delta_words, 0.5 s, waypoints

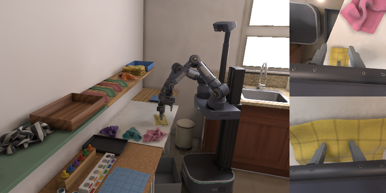R 177 906 1952, 1 100 0, 7 0 -100, 54. L 214 728 1737, 0 100 0, -100 0 -7, 51. Base. Camera 1670, 0 33 94, 100 -1 0

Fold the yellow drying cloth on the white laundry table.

R right 1 down 11 tipaway 0 L right 0 B500500500
